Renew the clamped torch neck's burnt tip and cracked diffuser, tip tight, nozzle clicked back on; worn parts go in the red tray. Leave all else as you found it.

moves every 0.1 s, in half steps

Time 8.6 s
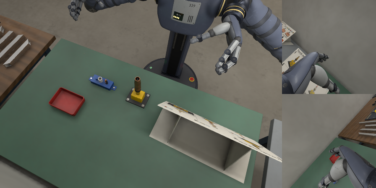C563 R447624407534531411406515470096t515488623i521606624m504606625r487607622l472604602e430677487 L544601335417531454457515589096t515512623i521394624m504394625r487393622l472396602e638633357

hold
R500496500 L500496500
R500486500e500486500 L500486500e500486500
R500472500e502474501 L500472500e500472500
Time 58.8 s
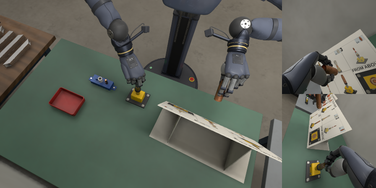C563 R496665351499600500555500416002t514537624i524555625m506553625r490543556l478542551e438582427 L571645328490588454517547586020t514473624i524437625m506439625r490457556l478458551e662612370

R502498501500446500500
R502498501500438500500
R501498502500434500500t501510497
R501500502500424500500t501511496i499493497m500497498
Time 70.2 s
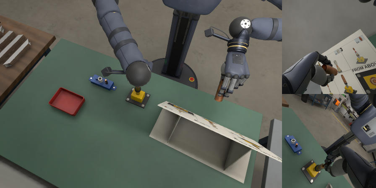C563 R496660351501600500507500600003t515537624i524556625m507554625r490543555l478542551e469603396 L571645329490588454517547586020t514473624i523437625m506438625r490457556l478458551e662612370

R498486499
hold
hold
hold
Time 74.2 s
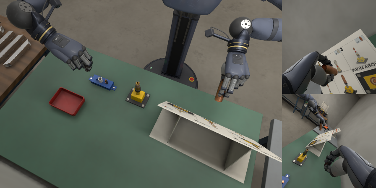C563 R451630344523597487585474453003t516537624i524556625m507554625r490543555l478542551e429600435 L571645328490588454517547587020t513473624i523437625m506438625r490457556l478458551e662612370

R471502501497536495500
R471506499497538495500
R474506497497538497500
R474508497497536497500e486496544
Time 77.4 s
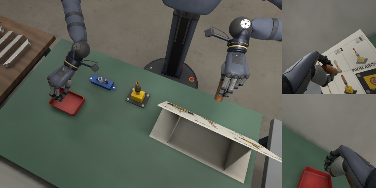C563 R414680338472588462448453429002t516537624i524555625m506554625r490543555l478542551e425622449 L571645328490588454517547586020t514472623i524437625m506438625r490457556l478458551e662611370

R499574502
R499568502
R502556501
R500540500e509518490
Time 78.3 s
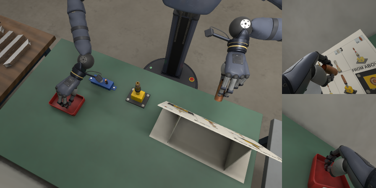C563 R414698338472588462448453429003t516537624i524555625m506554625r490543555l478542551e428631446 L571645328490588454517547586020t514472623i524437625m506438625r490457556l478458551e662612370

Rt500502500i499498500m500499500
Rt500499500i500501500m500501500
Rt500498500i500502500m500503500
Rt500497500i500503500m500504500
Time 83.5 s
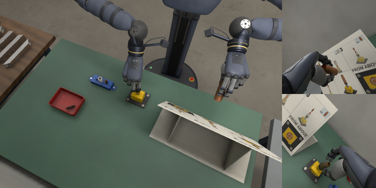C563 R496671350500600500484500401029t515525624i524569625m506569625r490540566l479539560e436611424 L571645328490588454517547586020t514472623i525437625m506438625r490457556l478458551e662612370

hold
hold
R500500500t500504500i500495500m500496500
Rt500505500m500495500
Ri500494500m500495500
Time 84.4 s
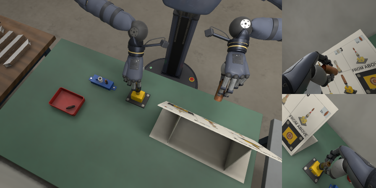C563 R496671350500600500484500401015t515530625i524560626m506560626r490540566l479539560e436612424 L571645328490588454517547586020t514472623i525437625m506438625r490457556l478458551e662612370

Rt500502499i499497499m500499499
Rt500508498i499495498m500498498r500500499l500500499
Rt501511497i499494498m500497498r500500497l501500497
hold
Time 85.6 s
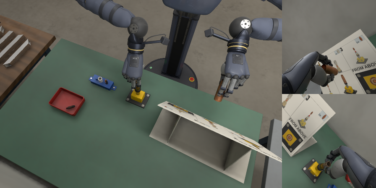C563 R496665350500600500484500401012t515532624i524559626m506559625r490541558l479540552e435609424 L571645328490588454517547587020t514472623i525437625m506438625r490457556l478458551e662612370

R477420500496504501500l500501499e489458518
R445450498491508502500m500495498r499501499l500501499e481474534
R415486494489512503500t502511497l500501499e470496552
R398506494487514503500t502512497r500501499
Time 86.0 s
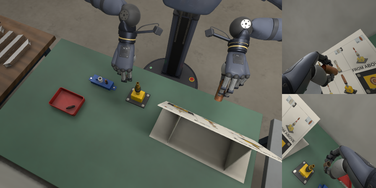C563 R485654349498600494478494403012t515532624i524558626m506559625r490542557l478541551e431604432 L572645328490588454517547587020t514472623i525437625m506438625r490457556l478458551e662612370

R396512493485516502500r500501499
R400518494484516504500
R405522493484514506500
R407524492486514507500e484512545
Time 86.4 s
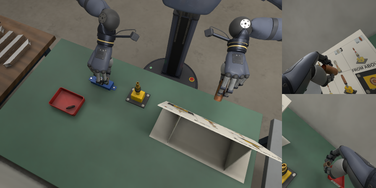C563 R462658347494598483467482407012t515532624i524559626m506559625r490543556l478542551e425608444 L571645328490588454517547586020t514472623i525437625m506438625r490457556l478458551e662612370

R405526493486514505500
R403526493486514505500
R405528493486514507500
R406528494485516509500
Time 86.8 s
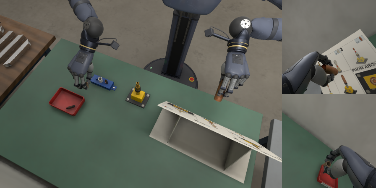C563 R441664345488596474459471413012t515532624i524559626m506559625r490543556l478542551e423612452 L571645328490588454517547586020t514472623i525437625m506438625r490457556l478458551e662611370

R406530494485516509500
R407534492486514507500e499514512
R409538492488514507500
R417540494488512507500
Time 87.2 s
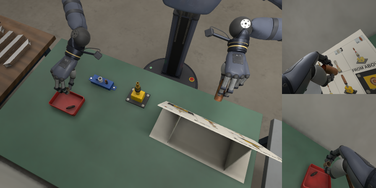C563 R419671343479592467451461422012t515532624i524559626m506559625r490543556l478542551e423616455 L571645328490588454517547586020t514472623i525437625m506438625r490457556l478458551e662611370

R427538495490510508500
R439530494492510506500
R455522496493508504500
R478512498
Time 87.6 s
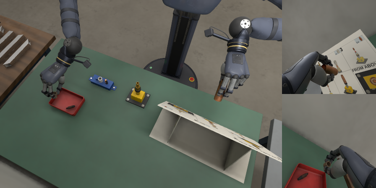C563 R405678342473589463448454428012t515532624i524559626m506559625r490543556l478542551e423621454 L571645328490588454517547586020t514472623i525437625m506438625r490457556l478458551e662611370

R494502500
hold
hold
R500500500
hold
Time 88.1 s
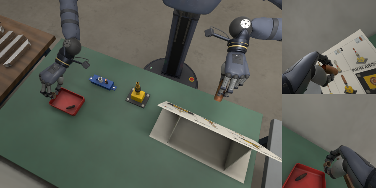C563 R405679342473588462448453429012t515532624i524559626m506559625r490543556l478542551e424621454 L571645328490588454517547586020t514472623i525437625m506438625r490457556l478458551e662611370

R500506500
R500530500
R500556500e507524487
R500568500e509528480
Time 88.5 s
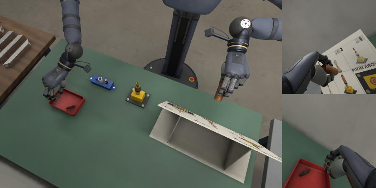C563 R404687342473588462448453429012t515532624i524559626m506559625r490543556l478542551e424624452 L571645328490588454517547586020t514472623i525437625m506438625r490457556l478458551e662611370

R500568500e511532482
R501558502e511532489
R502542501e509522488
R499522502
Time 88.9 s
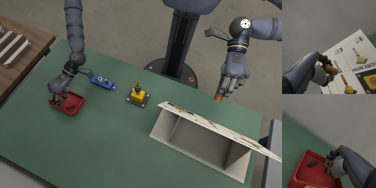C563 R405699342473589462448453428012t515532624i524559626m506559625r490543556l478542551e427630449 L571645328490588454517547586020t514472623i525437625m506438625r490457556l478458551e662611370

hold
R500498500
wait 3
Rt501506499i499496499m500497499
Rt500501500i500499500m500499500
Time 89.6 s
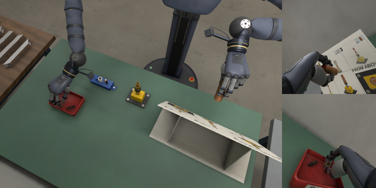C563 R405699342473588462448453429013t515531624i524559626m506559625r490543556l478542551e427630449 L571645328490588454517547586020t514472623i525437625m506438625r490457556l478458551e662611370

Rt500499500i500502500m500502500
Rt500498500i500503500m500503500
Rt500497500i500504500m500504500
Rt500496500i500507500m500505500r500499502l500499501
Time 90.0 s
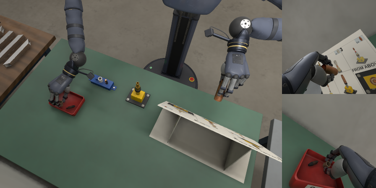C563 R405699342473588462448453429018t515529624i525562626m506563625r490543556l478542551e427630449 L571645328490588454517547586020t514472623i525437625m506438625r490457556l478458551e662611370

Rt500498500r500497503l501498505
Ri499503500r500498506l500499504
Rm500501500r500499504l501498504
Ri499500499r500500503l501499504
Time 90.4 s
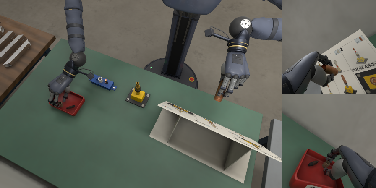C563 R405699342473588462448453429025t515527624i524567626m506566625r490540561l478540555e427630449 L571645328490588454517547586020t514472623i525437625m506438625r490457556l478458551e662611370

Rr500500502l501499504
Rr500500502
Rr500500502
Rr500500502
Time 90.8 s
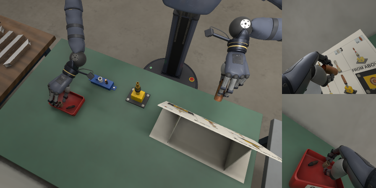C563 R405699342473588462448453429025t515527624i523567625m506567625r490540564l479539559e427630449 L571645328490588454517547586020t514472623i525437625m506438625r490457556l478458551e662611370

Rr500500502
R500480500t500498500i500502500m500503500
R500444500
R505414503t500498500
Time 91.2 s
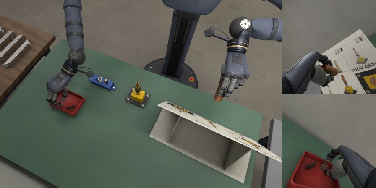C563 R405693342472588462448453429028t515525625i523568625m506569625r490540566l479539559e426628451 L571645328490588454517547587020t514472623i525437625m506438625r490457556l478458551e662611370

R515402512503500497500
R535412524510498494500
R560434539517494490500e486450536
R575458551521492485500e489454532
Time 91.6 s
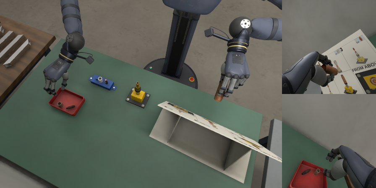C563 R412675347477592468447460425030t515524624i523569625m506570625r490540566l479539559e422617458 L571645328490588454517547586020t514472623i525437625m506438625r490457556l478458551e662611370

R583476555523492483500
R587488556525492484500
R588490557525492484500
R587498556525492484500
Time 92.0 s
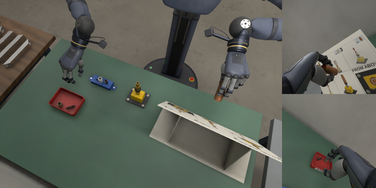C563 R431671360489598483448480417030t515524624i523569625m506570625r490540566l479539559e421612463 L571645328490588454517547587020t514472623i525437625m506438625r490457556l478458551e662611370

R587512556527492484500
R572528548522494487500
R551546534515496491500
R530556518510498494500
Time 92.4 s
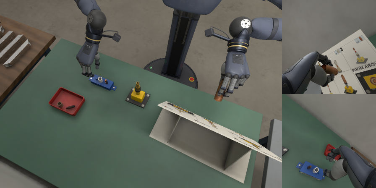C563 R447676371499600498451497413030t515524625i523569625m506570625r490540566l479539559e421612463 L571645328490588454517547586020t514472623i525437625m506438625r490457556l478458551e662611370

R513552507e502508486
R504534501
R500514500
hold
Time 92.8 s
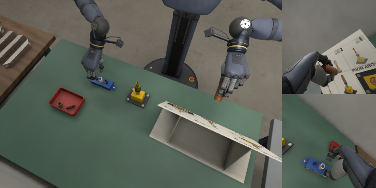C563 R449684372500600500452500412030t515524625i523569625m506570625r490540566l479539559e421614461 L571645328490588454517547587020t514472623i525437625m506438625r490457556l478458551e662612370

hold
hold
hold
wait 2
R500518500
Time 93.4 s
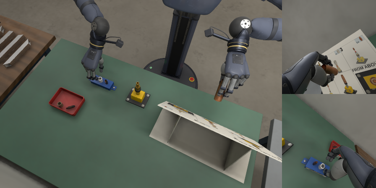C563 R449684372500600500452500412030t515524625i523569625m506570625r490540566l479539559e421614461 L571645328490588454517547586020t514472623i525437625m506438625r490457556l478458551e662612370

R500536500
R502542501 Lt503483496i497511497m500508497
R500540500
R499534502
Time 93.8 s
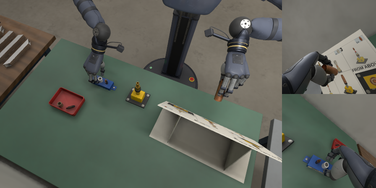C563 R449693372500600500452500412030t515524625i523569625m506570625r490540566l479539559e422617460 L571645328490588454517547587020t515473624i523437625m506439625r490457556l478458551e662612370

R501526502
R500512500500500500500
R500504500
hold
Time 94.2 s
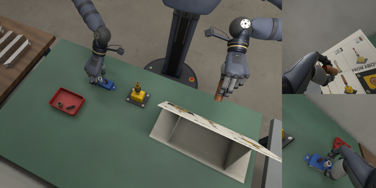C563 R449696372500600500452500412030t515524625i523569625m506570625r490540566l479539559e422619459 L571645328490588454517547586020t515473624i523437625m506439624r490457556l478458551e662612370

hold
Rt500505500i500497500m500496500 Lt501481495i499510497m500507497
Rt500506500m500495500
Rt500506500i500497500m500495500
Rt500505500i500497500m500495500
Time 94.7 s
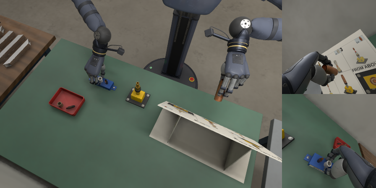C563 R449696372500600500452500412020t515530625i523566625m506565625r490540566l479539559e422619459 L571645328490588454517547586020t515473624i524437625m507439625r490457556l478458551e662612370

Rt500504500i500497500m500495500
Rt500505500i500496500m500495500
Rt500500499m500500499
Rt500500499i500496500m500500499
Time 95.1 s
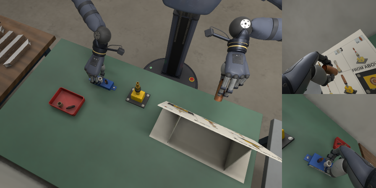C563 R449696372500600500452500412015t515532625i523562625m506562626r490540566l479539559e422619459 L571645328490588454517547586020t515473624i524437625m507439625r490457556l478458551e662612370

Rt500506499i500499500m500497499
Rt501512497i500498499m500494498r500501498l500501499
Rt501513497r500500497l501500497
Ri499496499m499494498r500500497l501500497
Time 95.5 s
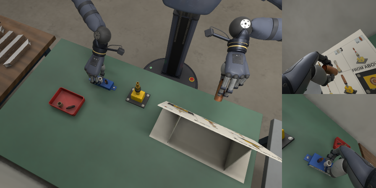C563 R449696372500600500452500412013t515534624i524562625m507561625r490540564l479539558e422619459 L571645328490588454517547586020t515473624i524437625m507439625r490457556l478458551e662612370

Rr500500497l501500497
Rm500493498r500500497
Ri499495498r500500497l500500498
R500494500
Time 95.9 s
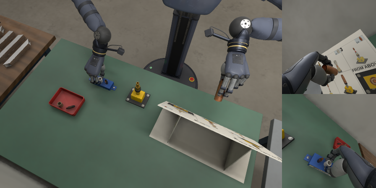C563 R449696372500600500452500412013t515534624i523562625m507561626r490540560l479539555e422619459 L571645328490588454517547586020t515473624i524437625m507439625r490457556l478458551e662612370

R500470500m499493497r500501497l500500498
R502442499t501512497l500501498
R512422495t501512496
R525414490r499501498l500501499e498470493
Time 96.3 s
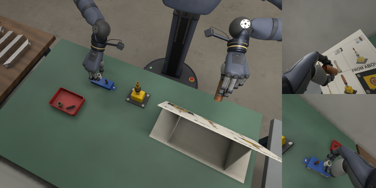C563 R450685371500600500452500412012t516534625i523562625m506561625r490541558l479540552e422615460 L571645328490588454517547586020t515473624i524437625m507439625r490457556l478458551e662612370

R542412482e501466473
R554414475t500512496i499494499m500493497r500501499l500501499
R566420470t500513496m500492497r500502499l500501499
R575430466i499494498l500501499
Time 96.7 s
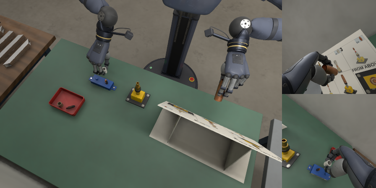C563 R461666366500600500452500412012t516534624i523562625m506561625r490542556l478541551e423609452 L571645328490588454517547586020t515473624i524437625m507439625r490457556l478458551e662612370

R584444462t500514496
R589458459
R594466457m500492496e546478403
R594468457e554476405
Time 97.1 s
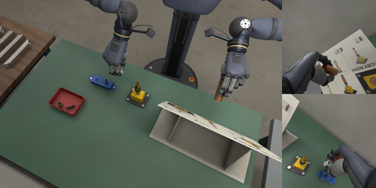C563 R481656357500600500452500412012t515534625i523562625m506561625r490543556l478542551e431605432 L571645328490588454517547586020t515473624i524437625m507439625r490457556l478458551e662612370

R584476462e550484422
R568488470
R540512484
R514528495
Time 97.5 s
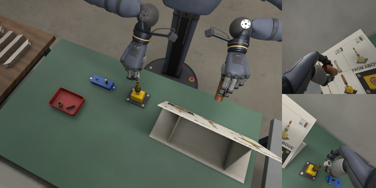C563 R496654351500600500452500413012t515534625i523562625m506560625r490543556l478542551e440603418 L572645328490588454517547587020t515473624i524437625m507439625r490457556l478458551e662612370

R499524502
R498508501
hold
R502500501
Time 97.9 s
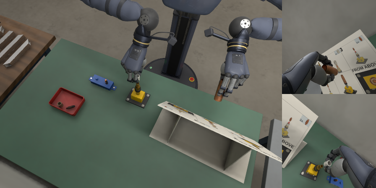C563 R496657351500600500452500412012t515534625i523562625m506560625r490543556l478542551e440605418 L571645328490588454517547586020t515473624i524437625m507439625r490457556l478458551e662612370

hold
hold
hold
R499518502
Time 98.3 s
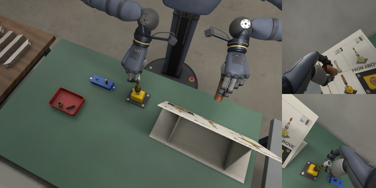C563 R496657351500600500452500412012t515534625i523562625m506560625r490543556l478542551e440605418 L571645328490588454517547586020t515473624i524437625m507439625r490457556l478458551e662612370

R501536502
R502538501
R502528501500502500500
R502516501500514500500
